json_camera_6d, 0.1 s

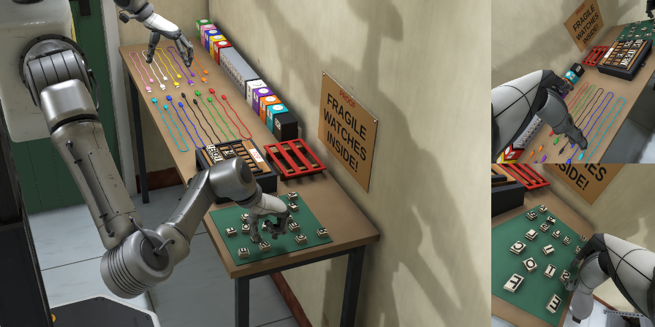R 51 178 1542, -7 85 53, 93 -15 35, 17, tips 15 28 134, 16 74 136, 7 47 80, -11 43 71. L -237 -314 1924, 0 83 55, -100 -5 7, 104, tips 9 10 133, 25 -112 135, 6 -113 135, -11 -113 131. Base. Camera 1048, 0 -83 -56
{"right": {"position": [0.051, 0.178, 1.542], "rotation": [-0.372, -0.513, 0.773, 0.926, -0.146, 0.349], "gripper": 0.017, "thumb": [0.015, 0.028, 0.134], "index": [0.016, 0.074, 0.136], "middle": [0.007, 0.047, 0.080], "ring": [-0.011, 0.043, 0.071]}, "left": {"position": [-0.237, -0.314, 1.924], "rotation": [-0.083, 0.553, -0.829, -0.997, -0.046, 0.069], "gripper": 0.104, "thumb": [0.009, 0.010, 0.133], "index": [0.025, -0.112, 0.135], "middle": [0.006, -0.113, 0.135], "ring": [-0.011, -0.113, 0.131]}, "base": [0.000, 0.000, 0.000]}

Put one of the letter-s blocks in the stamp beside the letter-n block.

{"right": {"position": [0.052, 0.180, 1.543], "rotation": [-0.371, -0.512, 0.775, 0.927, -0.146, 0.347], "gripper": 0.016, "thumb": [0.015, 0.028, 0.134], "index": [0.016, 0.074, 0.135], "middle": [0.007, 0.047, 0.080], "ring": [-0.011, 0.043, 0.071]}, "left": {"position": [-0.237, -0.314, 1.924], "rotation": [-0.083, 0.553, -0.829, -0.997, -0.047, 0.069], "gripper": 0.104, "thumb": [0.009, 0.010, 0.133], "index": [0.025, -0.112, 0.135], "middle": [0.006, -0.113, 0.135], "ring": [-0.011, -0.113, 0.131]}, "base": [0.000, 0.000, 0.000]}
